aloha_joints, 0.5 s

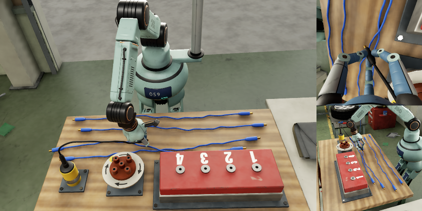R joints 10 37 90 10 64 7, 461 -45 73, -28 19 -94, 87 -36 -33, 11, tips 0 -13 146, 13 7 146, -12 6 146. Torso joints 285. Base. Camera 1177 102 960, -72 -7 -69, -3 100 -7
[0.167, 0.643, 1.579, 0.177, 1.115, 0.126, 0.08, 0.000, -0.013, 0.146, 0.013, 0.007, 0.146, -0.012, 0.006, 0.146, 0.285, 0.000, 0.000, 0.000]

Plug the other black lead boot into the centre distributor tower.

[0.278, 0.483, 1.736, 0.459, 0.980, -0.316, 0.00, 0.000, -0.001, 0.139, -0.006, -0.003, 0.135, 0.006, -0.003, 0.135, 0.285, 0.000, 0.000, 0.000]
